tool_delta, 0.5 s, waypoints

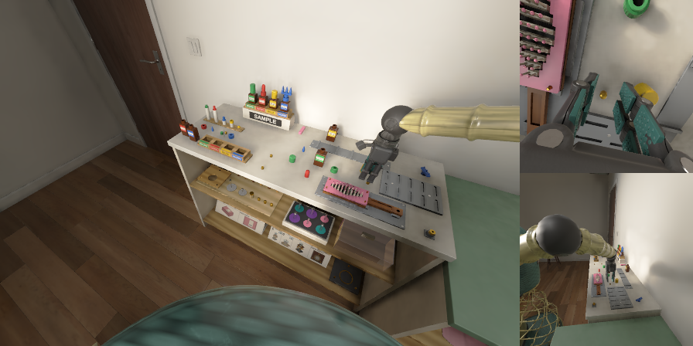R 417 544 536, 0 100 1, 49 -1 87, 34. Base. Head 10 45. Camera 593, 0 71 70, 100 0 0

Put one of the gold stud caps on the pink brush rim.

R499499529500501500500 B500500501
